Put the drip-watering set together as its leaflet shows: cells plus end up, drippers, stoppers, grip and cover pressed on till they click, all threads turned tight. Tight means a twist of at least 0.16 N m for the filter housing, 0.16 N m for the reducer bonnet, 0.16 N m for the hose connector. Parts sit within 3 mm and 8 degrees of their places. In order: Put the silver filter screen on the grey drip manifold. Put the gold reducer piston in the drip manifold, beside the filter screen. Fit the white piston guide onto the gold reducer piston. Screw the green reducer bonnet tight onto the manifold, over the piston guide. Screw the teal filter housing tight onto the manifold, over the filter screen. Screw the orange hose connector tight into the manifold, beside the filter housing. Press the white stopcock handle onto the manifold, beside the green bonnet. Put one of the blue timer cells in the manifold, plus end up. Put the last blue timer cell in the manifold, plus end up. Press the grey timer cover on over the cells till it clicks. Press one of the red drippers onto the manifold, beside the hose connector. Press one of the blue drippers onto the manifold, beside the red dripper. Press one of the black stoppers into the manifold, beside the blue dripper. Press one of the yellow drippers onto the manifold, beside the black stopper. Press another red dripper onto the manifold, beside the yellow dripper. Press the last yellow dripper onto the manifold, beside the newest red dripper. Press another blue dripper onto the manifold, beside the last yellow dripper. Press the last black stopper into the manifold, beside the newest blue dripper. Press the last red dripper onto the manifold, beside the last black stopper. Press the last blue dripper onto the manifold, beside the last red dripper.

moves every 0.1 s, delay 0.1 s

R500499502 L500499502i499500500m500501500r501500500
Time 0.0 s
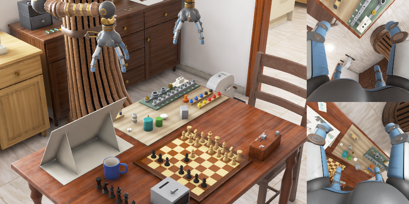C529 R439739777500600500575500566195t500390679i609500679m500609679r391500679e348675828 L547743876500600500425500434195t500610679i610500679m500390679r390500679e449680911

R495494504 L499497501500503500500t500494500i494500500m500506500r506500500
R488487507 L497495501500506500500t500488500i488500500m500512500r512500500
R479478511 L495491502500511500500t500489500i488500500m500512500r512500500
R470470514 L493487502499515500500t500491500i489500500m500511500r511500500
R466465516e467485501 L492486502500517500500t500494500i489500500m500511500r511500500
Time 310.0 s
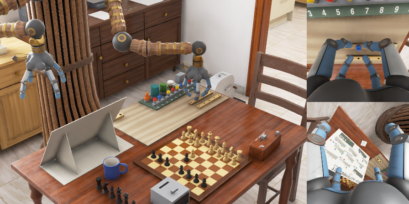C529 R368736705500600500570500571195t500390679i609500679m500609679r391500679e270677738 L556805812500600500500500600053t500536679i537500679m500464679r464500679e453728821

L500516503t500495500i496500500m500504500r505500500
L500515502t500495500i495500500m500505500r506500500e502501502
L500510501t500495500m500505500r505500500
L500504500t500495500i495500500m500505500r506500500
Lt500495500i495500500m500505500r506500500
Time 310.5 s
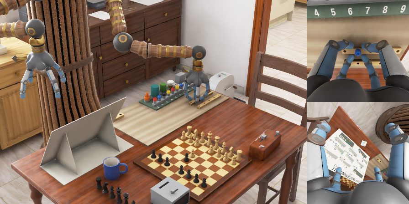C529 R368736705500600500570500571195t500390679i609500679m500609679r391500679e270677738 L556813812499600500500500600039t500529679i531500679m500470679r471500679e454729822

Lt500500499i495500500m500505500r503500500
Lt500501499i495500500m500505500r500500499
Li495500500m501500500
Lt500495499i495499498m501505498r508501497
Lt500493498i493499496m501508496r511501496
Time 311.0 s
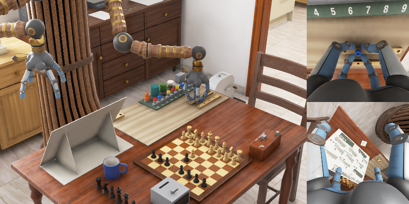C529 R368736705500600500570500571195t500390679i609500679m500609679r391500679e270677738 L556813812500600500500500600033t500528678i525501680m499474679r474499679e453729822

Lt500494498
Lr507501497
Lt500497499i494498497m501506497r507501497
Lt500497499i493498497m501507497r508501497
Lt500496498i492498496m501508496r509501496
Lt500496498i491498496m501509496r510502495
L499500502t500495498i490498495m502510495r511502495
L499498502t500494497i489498494m502511494r512502494
L500497502t500494497i488498494m502511494r513503493
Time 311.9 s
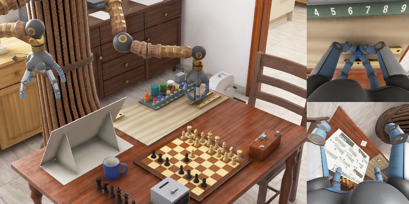C529 R368737705500600500570500571195t500390679i609500679m500609679r391500679e270677738 L556812812500600500500500600022t500521677i522502677m498479677r480497678e453729822

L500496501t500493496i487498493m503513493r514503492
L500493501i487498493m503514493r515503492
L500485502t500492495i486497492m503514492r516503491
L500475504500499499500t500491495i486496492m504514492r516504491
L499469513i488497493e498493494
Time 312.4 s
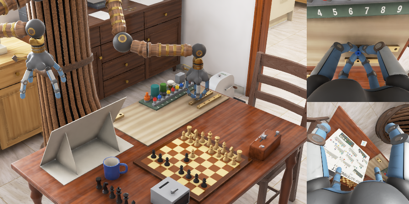C529 R368736705500600500570500571195t500390679i609500679m500609679r391500679e270677738 L556808813500600500500500600016t500519676i518503675m498484675r483496676e453729822

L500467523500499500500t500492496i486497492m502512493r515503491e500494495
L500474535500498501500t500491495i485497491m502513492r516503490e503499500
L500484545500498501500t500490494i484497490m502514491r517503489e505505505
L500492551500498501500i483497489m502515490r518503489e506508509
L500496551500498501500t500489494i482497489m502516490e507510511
